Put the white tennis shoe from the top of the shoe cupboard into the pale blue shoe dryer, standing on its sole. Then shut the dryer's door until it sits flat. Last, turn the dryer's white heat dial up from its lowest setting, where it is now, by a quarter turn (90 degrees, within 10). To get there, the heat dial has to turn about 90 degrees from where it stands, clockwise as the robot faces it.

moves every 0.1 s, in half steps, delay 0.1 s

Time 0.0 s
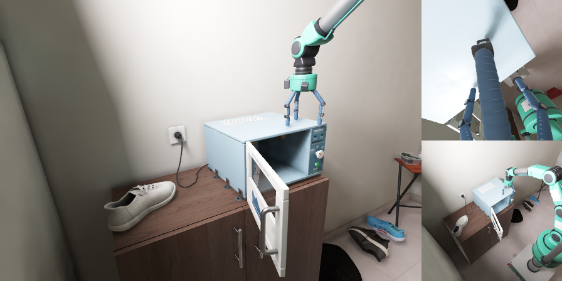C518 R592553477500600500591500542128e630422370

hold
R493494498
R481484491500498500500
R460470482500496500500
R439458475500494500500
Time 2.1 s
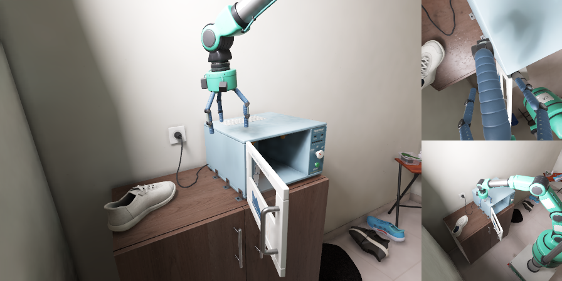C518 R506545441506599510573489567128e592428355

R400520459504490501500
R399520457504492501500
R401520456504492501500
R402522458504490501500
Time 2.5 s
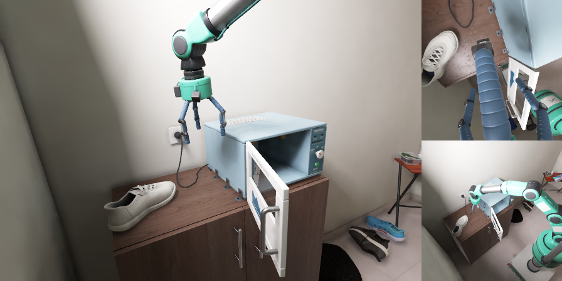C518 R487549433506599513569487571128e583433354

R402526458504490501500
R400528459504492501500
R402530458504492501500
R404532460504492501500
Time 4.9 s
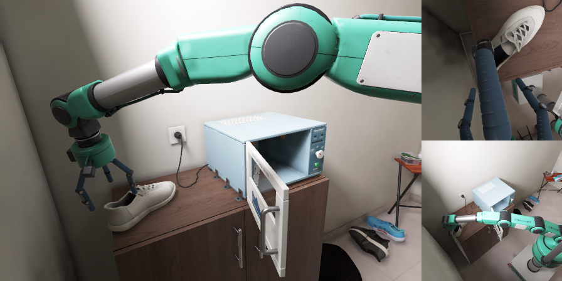C518 R416587405503597523554479582128e532492345

R501580518
R501580518500498500500
R500566515
R501550510
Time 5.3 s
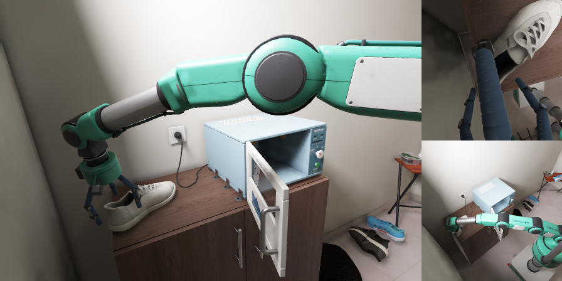C518 R416602409503597523553479582128e530502347

R502538508
R502522506
hold
hold
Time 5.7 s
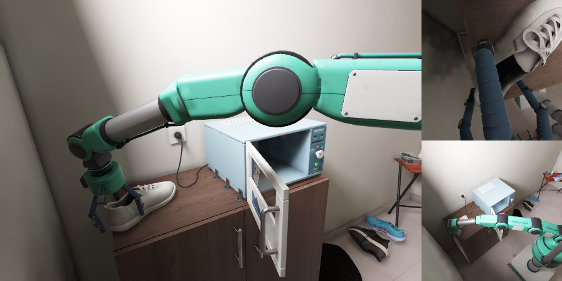C518 R416608410503597523553479582128e530505348

R500500500500500500460
R500502500500500500460
R500500500500500500460
hold
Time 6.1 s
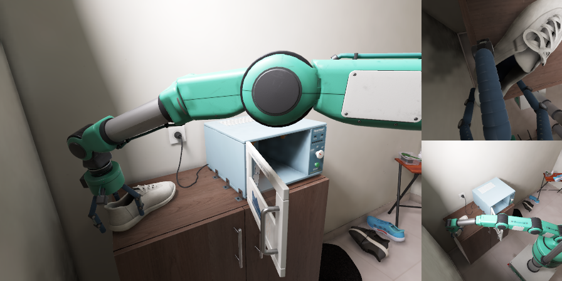C518 R416608410503597523553479582127e530505348

hold
R502500499500500500460
hold
hold
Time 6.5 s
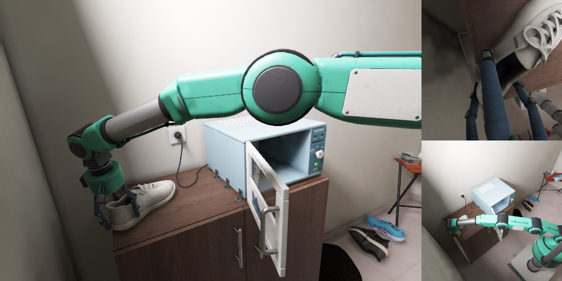C518 R416607410502597523553480582095e530504348

hold
hold
R502484501
R504462501
R506426498
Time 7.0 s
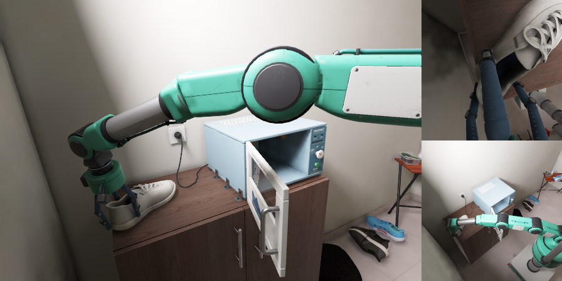C518 R416606410502597523553480582095e530503348

R509400495
R511392495
R511398495
R507420496
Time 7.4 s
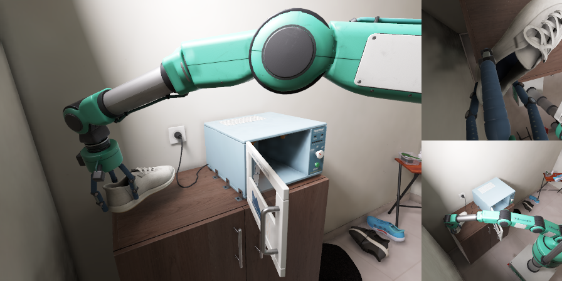C518 R418585409502597523554480582095e534489347

R505444497
R504474499
R502490499
R500496500
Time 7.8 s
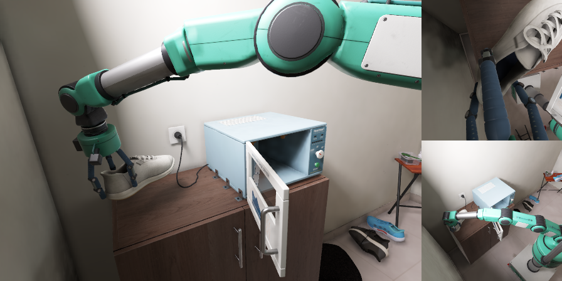C518 R419578409502597522553480582095e535485346

hold
R504496499
R516488498502498499500
R532478496504496499500
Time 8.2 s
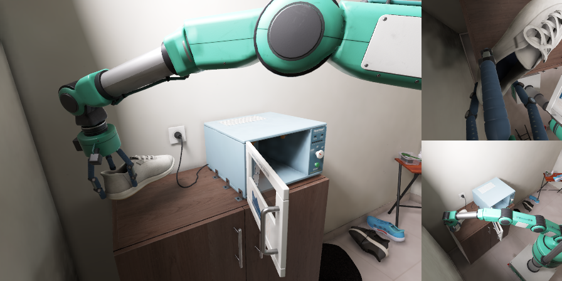C518 R419578408502597522553480582095e535485346

R552462492504494499500
R569454488502492499500
R581446486502492499500
R587442485502492499500
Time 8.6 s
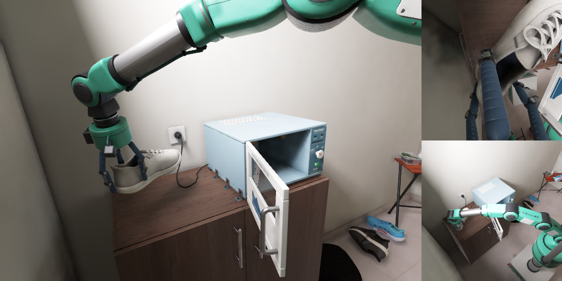C518 R433569407499597524548480585095e548462343

R587438483502492499500
R590438482502492499500
R595434483500492500500
R597436482500492500500
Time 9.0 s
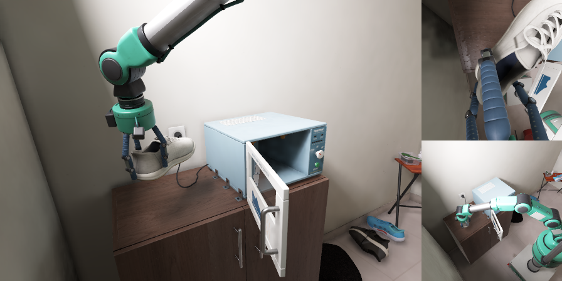C518 R452557403495597524543480588095e566440338

R597438484500492500500
R599440484500494500500
R599442482499494498500
R599446482499494498500
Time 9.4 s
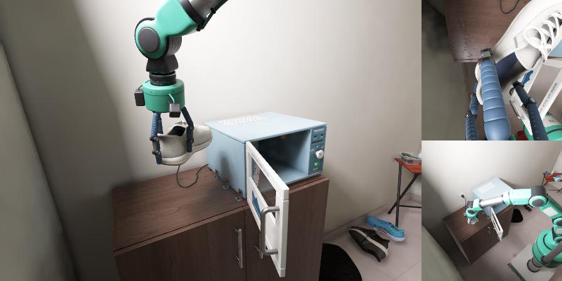C518 R472545399491597523539482590095e585424332

R601450481498494499500
R604454478498494499500
R606460478498494499500
R606464478496494499500
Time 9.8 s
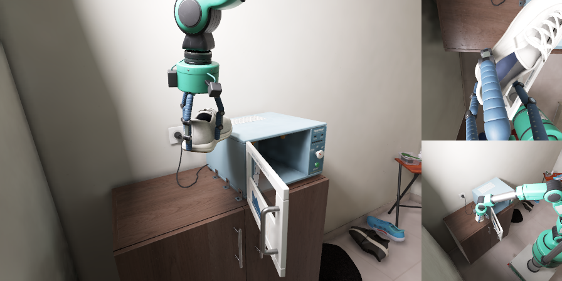C518 R494536395489597521534484593095e606412326

R608470479495492497500
R610476479495492497500
R610484477497494495500
R612490476497494495500
